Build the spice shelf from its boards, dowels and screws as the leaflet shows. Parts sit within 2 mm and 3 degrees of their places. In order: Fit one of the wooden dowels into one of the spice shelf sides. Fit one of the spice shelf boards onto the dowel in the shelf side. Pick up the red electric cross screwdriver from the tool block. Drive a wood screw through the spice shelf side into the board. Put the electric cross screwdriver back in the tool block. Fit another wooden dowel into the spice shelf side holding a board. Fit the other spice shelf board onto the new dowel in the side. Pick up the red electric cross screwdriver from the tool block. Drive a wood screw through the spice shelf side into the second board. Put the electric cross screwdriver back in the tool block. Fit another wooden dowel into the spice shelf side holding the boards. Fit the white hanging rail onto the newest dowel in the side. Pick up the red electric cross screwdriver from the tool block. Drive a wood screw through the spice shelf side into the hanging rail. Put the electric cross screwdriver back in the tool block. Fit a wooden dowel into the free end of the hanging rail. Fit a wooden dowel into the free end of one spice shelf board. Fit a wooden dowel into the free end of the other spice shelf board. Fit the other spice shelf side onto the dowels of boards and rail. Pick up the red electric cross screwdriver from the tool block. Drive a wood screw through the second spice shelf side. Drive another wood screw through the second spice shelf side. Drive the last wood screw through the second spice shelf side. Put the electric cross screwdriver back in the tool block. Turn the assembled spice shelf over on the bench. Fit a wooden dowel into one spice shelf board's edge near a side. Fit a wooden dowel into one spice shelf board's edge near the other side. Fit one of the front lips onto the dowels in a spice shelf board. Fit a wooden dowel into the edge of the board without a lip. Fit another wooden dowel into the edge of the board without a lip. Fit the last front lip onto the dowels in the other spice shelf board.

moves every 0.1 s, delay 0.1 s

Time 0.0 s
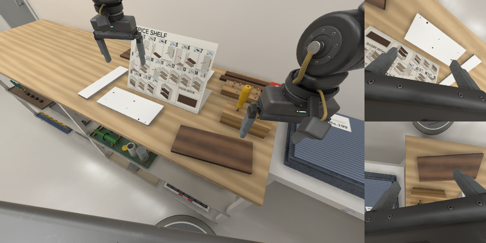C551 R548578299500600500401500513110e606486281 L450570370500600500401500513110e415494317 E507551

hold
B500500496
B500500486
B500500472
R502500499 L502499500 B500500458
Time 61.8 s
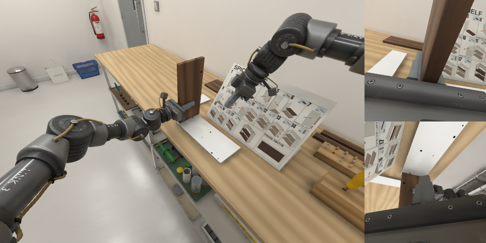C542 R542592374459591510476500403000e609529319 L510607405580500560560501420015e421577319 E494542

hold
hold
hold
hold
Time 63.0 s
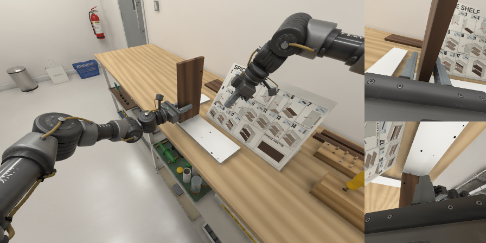C542 R541592374459591510476500403000e609529319 L504608400580501560560500420032e412575318 E494542

L470500478e465493490
L481499485e475501491
L492499493
L497500497
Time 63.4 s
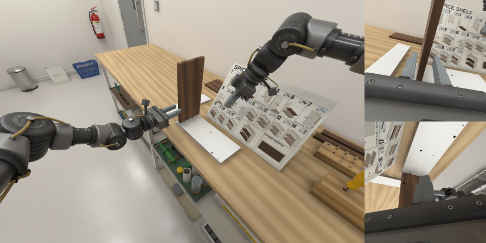C542 R542591374459591510476500403000e609529319 L492608391580501560560500420032e399572314 E494542

hold
hold
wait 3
L500501500
hold
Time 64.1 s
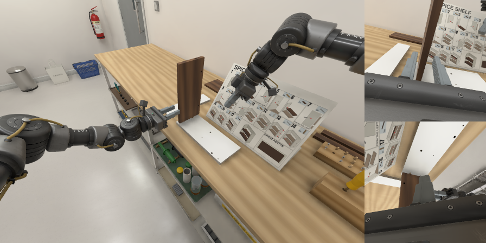C542 R541592374459591510476500403000e609529319 L491608390580501560560500420032e397573313 E494542

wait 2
R500499500 L500498500
R500495500e500493499 L500495500e500496500
R500490500e500487499 L500490500e500491500
R500484499e500483500 L500484500e501485500
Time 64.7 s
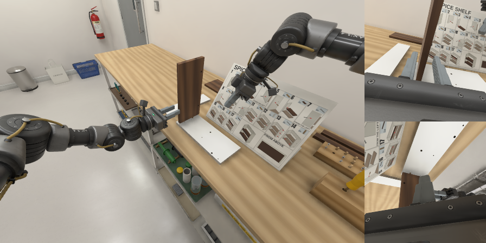C542 R541591374459591510476500403000e609527318 L491608390580501560560500420032e397572313 E494542

R500480499e500480500 L500480500e501480500
R500475500e500476500 L500475500e500476500
R500472500e499474499 L500472499e499473500
R500472500e499474499 L500472499e498474500
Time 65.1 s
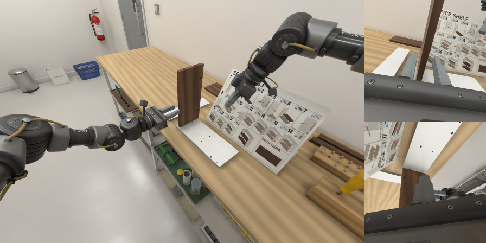C542 R542591374459591510476500403000e609528318 L491608391580501560560500420032e397572313 E494542

R500477499e500478500 L500477499e500478500
R500477500e500478500 L500477500e500478500
R500477500e500477500 L500477500e500477500
R500476500e500476500 L500476500e500477500
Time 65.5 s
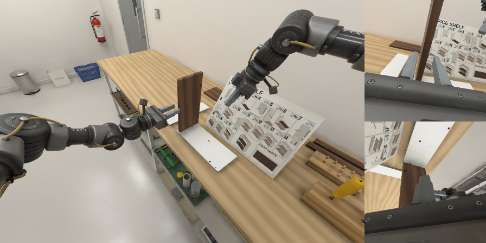C542 R542590374459591510476500403000e609526318 L491606390580501560560500420032e397570313 E494542

R500477499e500477500 L500477500e501477500
R500478500e500478500 L500478500e501478500
R500478500e500478500 L500478500e501478500
R500477500e500477500 L500477500e500477500
